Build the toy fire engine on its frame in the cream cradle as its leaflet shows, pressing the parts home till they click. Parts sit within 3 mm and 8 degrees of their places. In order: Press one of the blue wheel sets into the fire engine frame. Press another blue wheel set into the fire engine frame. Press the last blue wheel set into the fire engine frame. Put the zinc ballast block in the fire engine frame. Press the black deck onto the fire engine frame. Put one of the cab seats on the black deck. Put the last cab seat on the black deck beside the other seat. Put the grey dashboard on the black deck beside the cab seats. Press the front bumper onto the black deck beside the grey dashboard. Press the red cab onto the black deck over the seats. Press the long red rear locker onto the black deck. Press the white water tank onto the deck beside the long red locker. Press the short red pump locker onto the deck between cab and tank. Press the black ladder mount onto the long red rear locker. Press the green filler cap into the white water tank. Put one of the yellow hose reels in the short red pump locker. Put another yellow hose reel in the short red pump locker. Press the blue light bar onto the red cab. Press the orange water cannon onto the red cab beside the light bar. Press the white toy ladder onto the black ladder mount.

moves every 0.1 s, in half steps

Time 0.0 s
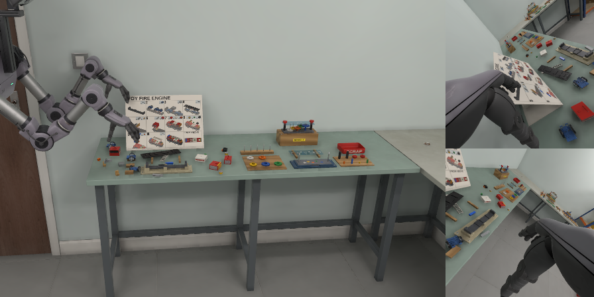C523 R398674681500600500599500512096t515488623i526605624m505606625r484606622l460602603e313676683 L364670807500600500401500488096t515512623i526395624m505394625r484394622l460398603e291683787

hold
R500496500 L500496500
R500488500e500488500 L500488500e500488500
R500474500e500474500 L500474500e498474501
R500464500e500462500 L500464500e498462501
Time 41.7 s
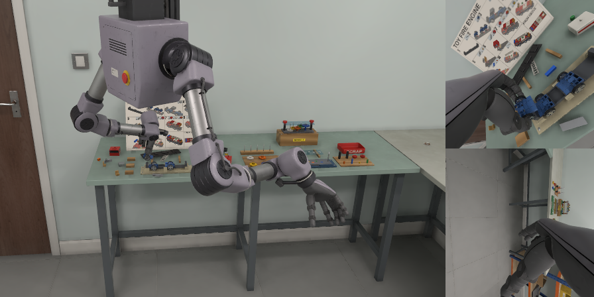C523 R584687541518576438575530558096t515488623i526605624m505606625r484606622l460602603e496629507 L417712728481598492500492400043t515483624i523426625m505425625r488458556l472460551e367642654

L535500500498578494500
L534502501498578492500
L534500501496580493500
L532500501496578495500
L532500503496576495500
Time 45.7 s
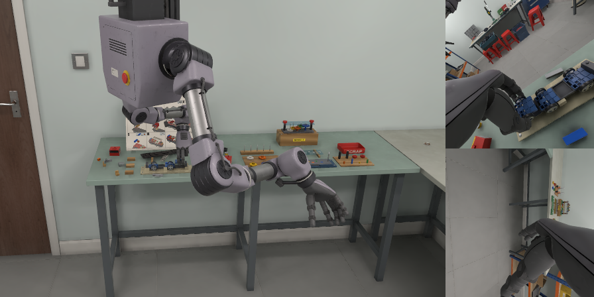C523 R584687541518576438575530558096t515488623i526605624m505606625r484606622l460602603e496629507 L455720731499600508488492599043t515483624i523426626m505425625r488457556l472459551e412646690

L504516501
L502526499501500502500
L500526500
L500520500
L500512500
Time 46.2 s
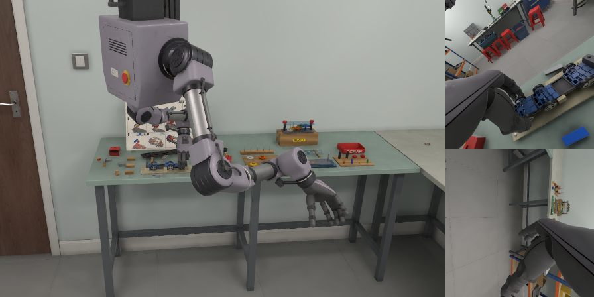C523 R584687541518576438575530558096t515488623i526605624m505606625r484606622l460602603e496629507 L456725731497600508487492599043t515483624i523426626m505425625r488457556l472459551e417646691

hold
hold
hold
hold
L500506500t503470492i499516496m500515495l500501501
L498512501t505455483i498524493m500523492r500501501
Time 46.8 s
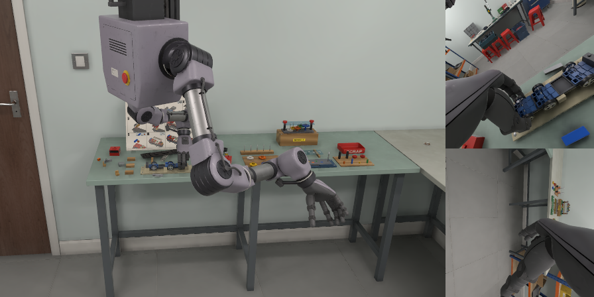C523 R584687541518576438575530558096t515488623i526605624m505606625r484606622l460602603e496629507 L456726731497600508488492599042t515483624i523426626m505426625r488457556l472460551e417646691

L498516499t505452480i498525492m500524491
L498520499t505451480i498526492m500525491r500500499
L497526497t506452480r500499499
L497530497i498527492l500499499
hold
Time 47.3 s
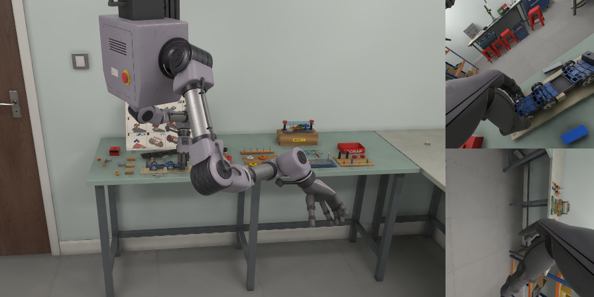C523 R584687541518576438575530558096t515488623i526605624m505606625r484606622l460602603e496629507 L456727731497600508488492599041t514482624i523426625m505425625r488457556l472460551e418646691

hold
hold
L497512497t505459485i498523494m500522493
L499498496t504464488i498520495m500519494
L499494498t503467491i499518496m500517495
L499494498t503469492i499516496m500516495
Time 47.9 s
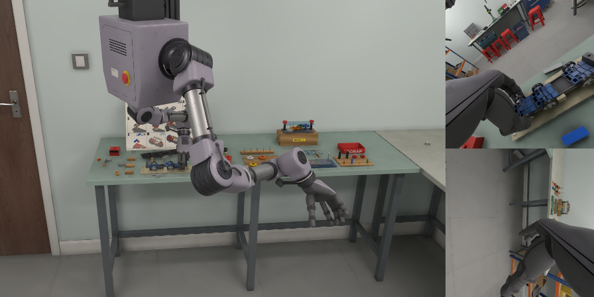C523 R584687541518576438575530558096t515488623i526605624m505606625r484606622l460602603e496630507 L456726731497600508488492599042t514483624i523426625m505426625r488457556l472459551e417646691

L500494500t503471493i499515497m500515496
Lt503473493m500514496
Lt503474494i499514497
Lm500513496
Lt503475495i499513498
hold
Lt502475495m500512497
hold
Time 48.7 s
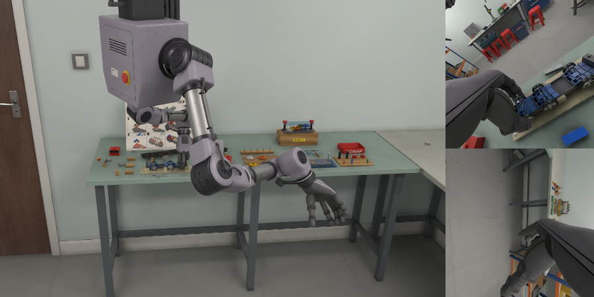C523 R584687541518576438575530558096t515488623i526605624m505606625r484606622l460602603e496629507 L456725731497600508487492599043t514484624i523426626m505426625r488457556l472459551e417646691

Lt502481497i499509498m500509498
L500504500t501494499i500503499m500503499
L500506500t500501500i500499500m500500499
Lm500499500
L500502500i500499500m500499500
Lt500501500i500499500m500499500
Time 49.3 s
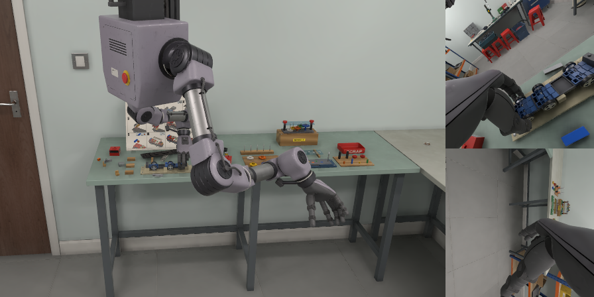C523 R584687541518576438575530558096t515488623i526605624m505606625r484606622l460602603e496629507 L456726731497600508487492599047t514486624i523424626m505424625r488457556l472459551e417646691

Lt500502500i500497500m500497500
Lt501505500i501493500m500494500r500501503l500501502
Lm500494500r500503506l500501504
Lt501502500r500503507l500501504
L500498500r500502506l500501505
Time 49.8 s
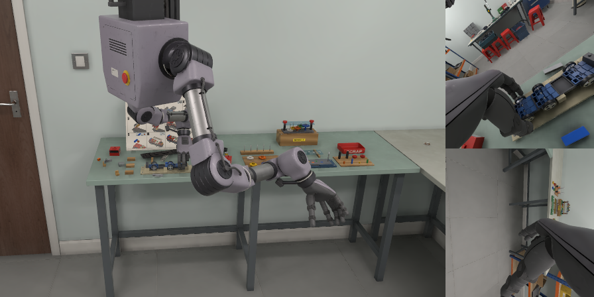C523 R584687541518576438575530558096t515488623i526605624m505606625r484606622l460602603e496629507 L456726731497600508487492599058t515490624i524418626m505418625r489459561l472460554e417646691

L500484500t500499500r500500504l500501504
L496466501500494500500t500499500r500500503l500501504
L485454504500476500500l500501503
L473452508499456498500
L462464511498440499500
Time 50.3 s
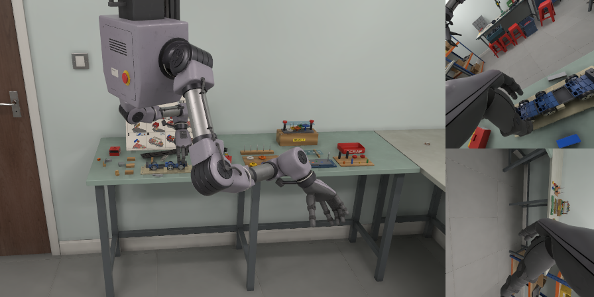C523 R584687541518576438575530558096t515488623i526605624m505606625r484606622l460602603e496629507 L454718731496600508476491597057t515489624i524417626m505417625r489460566l473462559e405646691

L456478513498430499500
L456486513497426497500
L456490513499426496500
L458490514499428498500
L462492511499436498500
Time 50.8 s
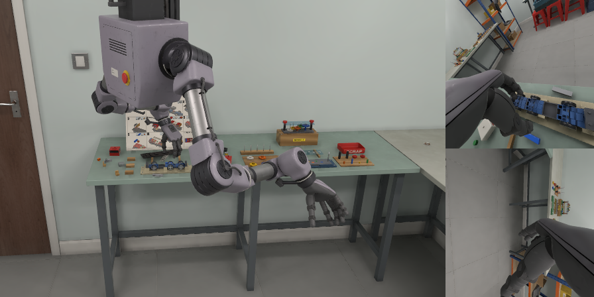C523 R584687541518576438575530558096t515488623i526605624m505606625r484606622l460602603e496629507 L442713735493600503419493559057t515489624i524417626m505417625r489460566l473462560e376635694

L471494508499450496500
L479496506499466496500
L491498505501484498500
L496500501502494499500
L500500500
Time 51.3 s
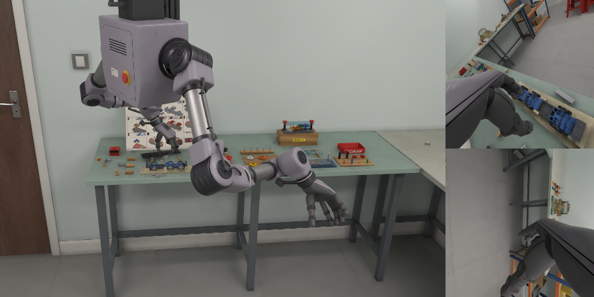C523 R584687541518576438575530558096t515488623i526605624m505606625r484606622l460602603e496629507 L437712736495600501406495535057t515489624i524417626m505417625r489460566l473462560e366629695

hold
hold
hold
B502500505
B508499518
B516498536
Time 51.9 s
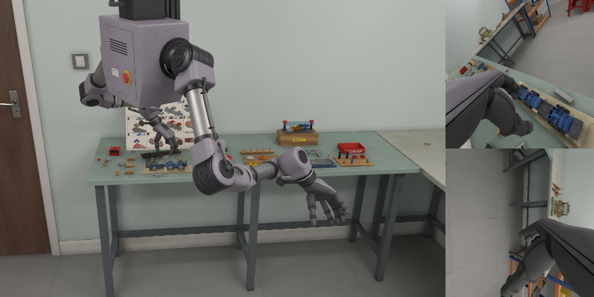C523 R586687544519576438574530560096t515488623i526605624m505606625r484606622l460602603e499629509 L435712736495600501406495533057t515489624i524417626m505417625r489460566l473462560e365629694

B523497551
B527496560
B527496560
B524497554
B518498540
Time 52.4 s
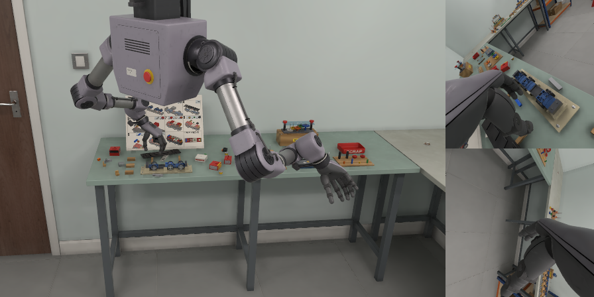C523 R605687580530576443562530572096t515488623i526605624m505606625r484606622l460602603e528630530 L421712740495600500401495515057t515489624i524417626m505417625r489460566l473462560e360629684

B510499522
hold
hold
hold
hold
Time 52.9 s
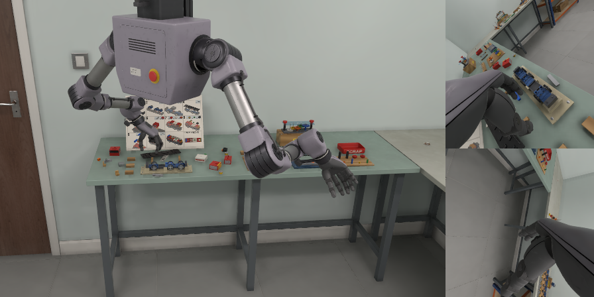C523 R609687591533576444558530576096t515488623i526605624m505606625r484606622l460602603e533629535 L417712741495600499401495509057t515489624i524417626m505417625r489460566l473462560e359629682

hold
hold
L492500500500488500500t500498500i500502500m500502500
L484502501500474500500t500495500i500505500m500505500
L471504500500458500500m500505500
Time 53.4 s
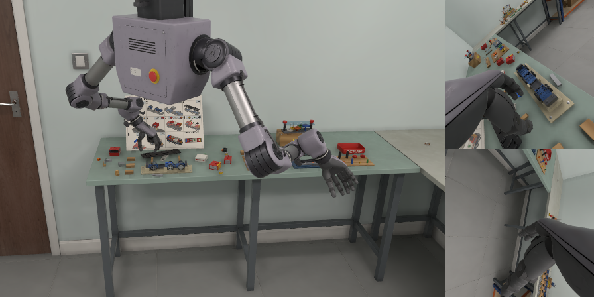C523 R609687591533576445558530576096t515488623i526605624m505606625r484606622l460602603e533629535 L414712741495600499400495496052t515487624i523420626m505420625r489460566l473462560e357627682

L462506498501442498500t500495500i500505500m500505500
L456506498501430498500t500501500i500501500m500501500
L454506499501426498500t500495499i500503499m500503499l500500499
L452506499504422499500t500499500i500502500m500502500l500501500
L452506499504422499500t500498500m500501500
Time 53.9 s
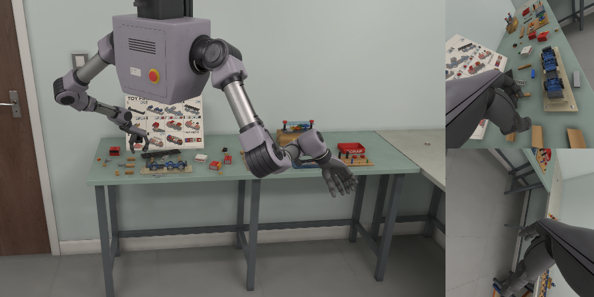C523 R609687591533576445558530576096t515488623i526605624m505606625r484606622l460602603e533629535 L402713741498600497423496436043t515482624i523425625m505425625r489460566l473463559e347621672

L454506499504424499500t500491499i500505500m500505499r500500499l500500499
L452508499504422499500t500499500i500501500m500500501r500500501l500499500
L452508499504422501500i500499500m500499500
L451508497504422501500r500500501l500500501
L452508499504424501500
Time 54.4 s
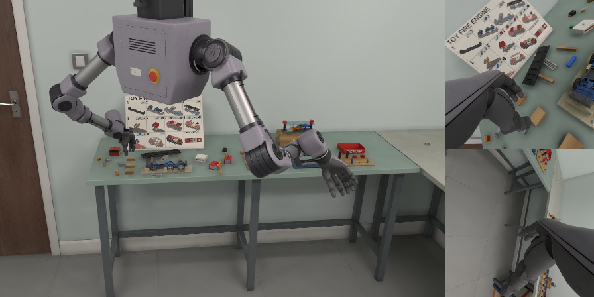C523 R609687591533576445558530576096t515488623i526605624m505606625r484606622l460602603e533629535 L390715740500600498482498402041t515481624i523425625m505425625r489460566l473462560e348624659

L450510500502422501500
L454522501502426501500
L461534501502436501500
L477542500502458501500
L492538500501482502500
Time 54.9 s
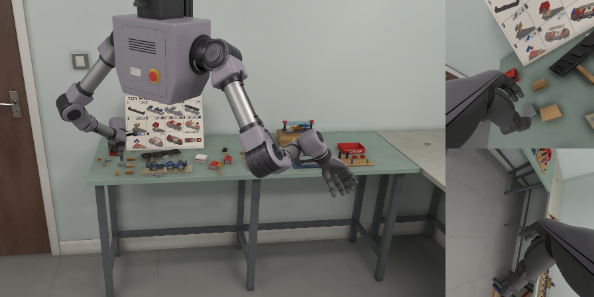C523 R609687591534576444558530576096t515488623i526605624m505606625r484606622l460602603e533629535 L381722740501600500534500406042t515481624i523425625m505424625r489460566l473462560e356632654

L498526501
L498516501
hold
hold
hold
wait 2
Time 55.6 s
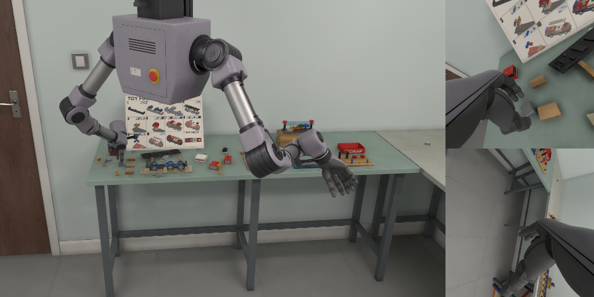C523 R609687591533576445558530576096t515488623i526605624m505606625r484606622l460602603e533629535 L380725740500600500535500406042t515481624i523425625m505424625r489460566l473462560e359634654

L498510499500498500500
L498520499
L499524498500498500500
L500520500
L500512500
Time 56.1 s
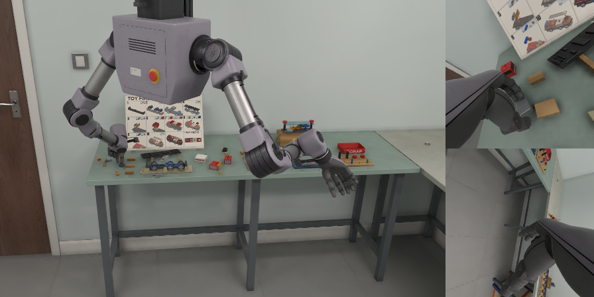C523 R609687591533576444558530576096t515488623i526605624m505606625r484606622l460602603e533629535 L380730740500600500536500407042t515481624i523425625m505424625r489460566l473462560e362637654

hold
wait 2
L499500502t500496500i500504500m500503500
Lt500495500i500505500m500505500
Lt500495500i499505500
Lt500496500i499505500m500505500
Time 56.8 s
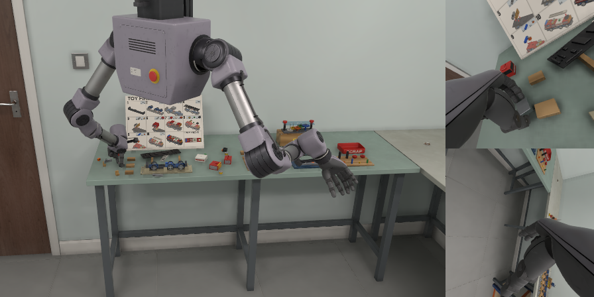C523 R609687591533576445558530576096t515488623i526605624m505606625r484606622l460602603e533629535 L380730740500600500536500407035t515478624i523429625m505428625r489460566l473462560e363637654

Lt500496500i499505500m500504500
Lt500496500i499506500m500504500
Lt500496500i499506500m500505500
L500498500t500501500i500501500
L500488500t500499500i500502499m500499500
